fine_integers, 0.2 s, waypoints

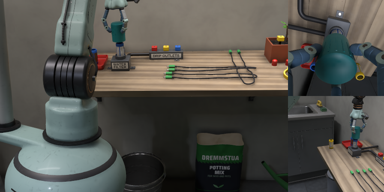R 521 166 183, 0 0 -100, -100 -7 0, 51, tips 0 -33 146, 28 17 146, -29 18 146. Camera -715 -557 582, 80 40 -45, 43 -90 -4
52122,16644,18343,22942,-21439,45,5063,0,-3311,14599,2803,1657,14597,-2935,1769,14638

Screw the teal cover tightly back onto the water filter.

52144,16606,18359,22987,-21463,-41,3569,0,-463,13354,-682,-395,12530,599,-363,12576
